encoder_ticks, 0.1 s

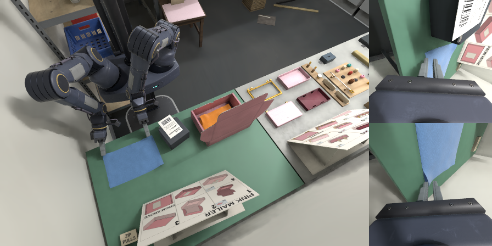R joints 4 54 -21 140 9 -66 -108, 400 -322 849, 68 -31 -66, 70 2 71, 12. L joints -42 70 6 119 53 -56 72, 401 -82 850, 71 -11 -69, 70 0 72, 12. Torso joints 563. Base. Camera 855 -50 1754, -42 17 -89, 42 91 -3
2097,2659,1810,3638,2145,1295,819,12,1569,2842,2122,3397,2650,1409,2868,12,563,0,0,2048

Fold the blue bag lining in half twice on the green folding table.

2054,2541,1790,3654,2161,1458,784,0,1585,2764,2136,3410,2695,1497,2792,0,563,0,0,2048
